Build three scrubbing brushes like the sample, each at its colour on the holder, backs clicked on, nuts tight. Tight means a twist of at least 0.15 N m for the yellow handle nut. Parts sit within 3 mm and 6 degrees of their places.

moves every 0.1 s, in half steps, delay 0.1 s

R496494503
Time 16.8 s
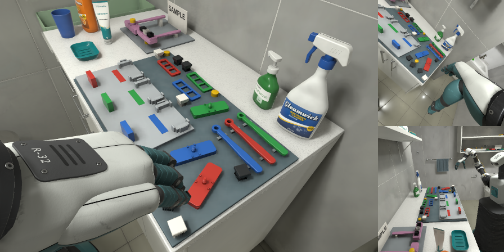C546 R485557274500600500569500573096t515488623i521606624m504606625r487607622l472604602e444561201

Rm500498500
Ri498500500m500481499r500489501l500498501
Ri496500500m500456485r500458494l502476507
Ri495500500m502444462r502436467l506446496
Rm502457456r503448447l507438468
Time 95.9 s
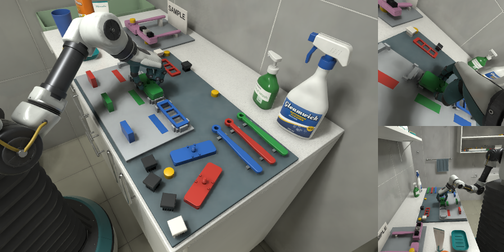C546 R476607399501600501582498558032t514524624i523571625m506571624r490543556l478542551e416593325

hold
hold
hold
R497518501
R498504499
R497494501
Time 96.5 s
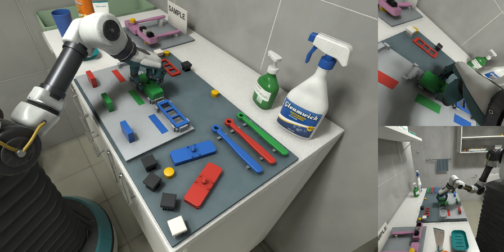C546 R476607399502600501582498558032t514524624i523570625m507571624r490543556l478542551e416593325

R497484501
R497476501
R499472502
R499480502
hold
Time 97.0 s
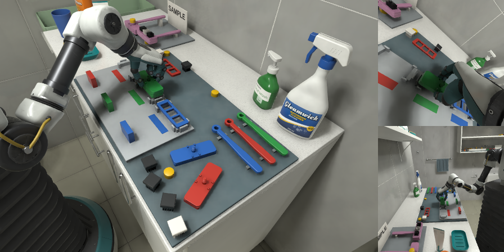C546 R476603399500600499582500558032t515524624i523571625m507571625r490543556l478542551e417592327

hold
Rt505540483i498480494
hold
R497496501
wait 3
R496504500
R494512499500498500500
R495518497
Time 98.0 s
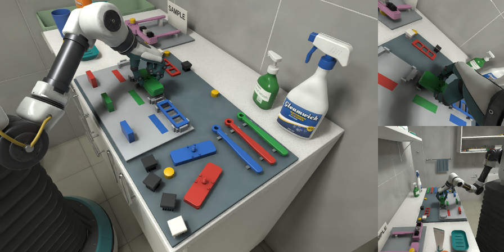C546 R476603400500600499582500558032t515524624i524571625m507571625r490543556l478542551e417592327

R496516498
hold
R497502501
hold
hold
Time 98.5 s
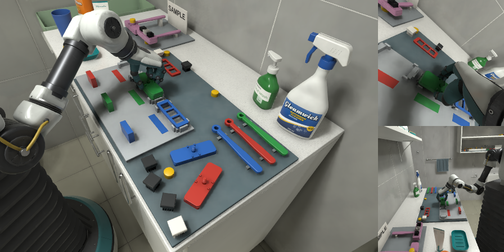C546 R476606399501600500581500559032t515524624i524571625m507571625r490543556l478542551e416593325

Rt502521495i499490498m499490497
Rt501500500i500499500m500499500
Rt500498500i500502500m500502500
Rt500497500i500504500m500504500
Rt500492499i500509500m500509500r500499502l500499501
Rt500492500i500509500r500498506l501498505
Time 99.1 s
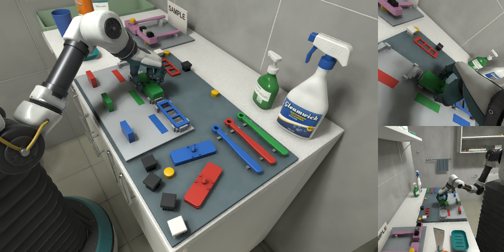C546 R476606399500600499581500559039t515520624i524574625m507574625r490543556l478542551e416593325

Rt500495500i500504500m500503500r500499504l500499504
Rt501500500i500499500r500499503l501498504
Rr500499505l500499504
Rl501499504
Rt500501500r500500504l500501503
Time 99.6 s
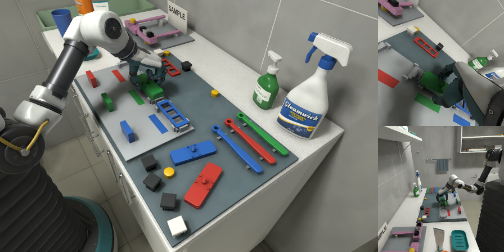C546 R476606399500600499581500559049t515515624i524578625m507579625r490540563l478539557e416593325

Rl500500502
Rr500500501l500500501
R497496501
R497492501
R497484501
R497474501
R499460502
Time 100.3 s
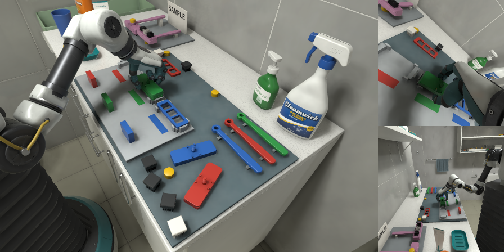C546 R476605399500600499581500559048t515515624i524578625m507579625r490540566l478539559e416593326

R500458500
R498466499
R497480501
R497490501
hold
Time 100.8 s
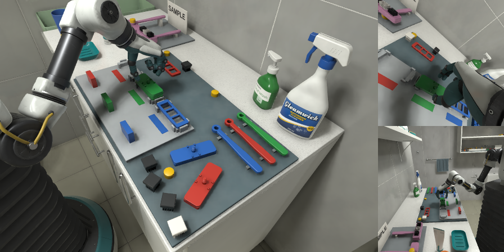C546 R476598399500600499581500559048t515515624i524578625m507579625r490540566l478539559e419592329

hold
hold
R512496495t500511500i500489500m499488500
R530496484t500510499i500495499m499495499r500500499
R562498468t500503500i500497500m500497500r500500501
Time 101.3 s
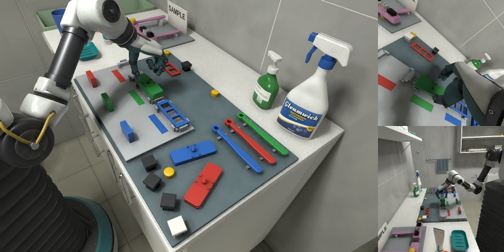C546 R477597399500600499581500559038t515520624i524573625m506573625r490540566l478539559e420591328

R589498455500502500500t500502500i500496500m500496500
R608498444i500497501m500496501r500500501
R614496440i500496500m500495500
R619494440m500499500
R619494440t501517496i499491498m500491497r500501498l501500499
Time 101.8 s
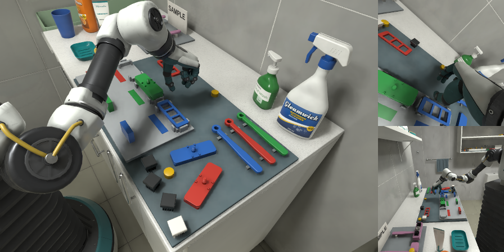C546 R503598385500600499581501558029t515524624i524569625m506568625r490540566l478539559e447575304

R620494441503502499500t500502500i500499500m500499500r500500499l501500500
R620494441t500508498i500496499m500495498r500500499l500500499
R623494440t499493502i501504501m500504501r500500501l500500501
R624496438m500503501
R615508443
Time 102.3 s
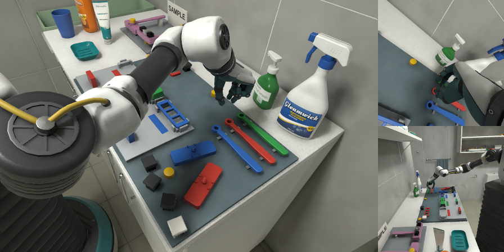C546 R535597369499600500582500557020t515530623i524566625m506565624r490540566l479539559e463551292

R603522448
R574532463
R545534477
R516522490
R501508498
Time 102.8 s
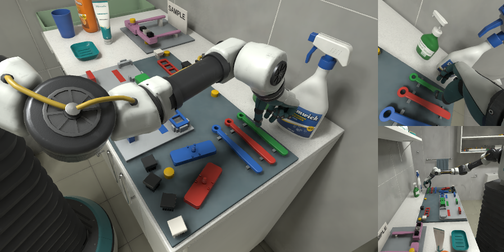C546 R556604359499600500582500557026t515526624i524567625m506567625r490540566l479539560e466553304

hold
hold
R496496500500502500500
hold
hold
